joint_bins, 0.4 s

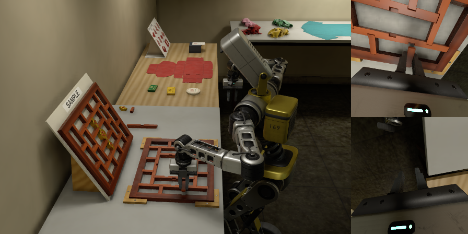R joints 93 87 -83 134 -83 97 -66, 290 -320 97, -1 0 -100, 91 41 -1, 29. L joints 89 122 -91 132 89 -89 -58, 195 459 48, 0 0 -100, -92 -39 0, 15. Torso joints 350. Base. Camera -379 1510 1028, 44 -76 -48, -87 -49 -2

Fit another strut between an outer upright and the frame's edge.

128 128 128 128 128 128 128 67 124 127 117 128 120 140 131 0 128 128 128 128
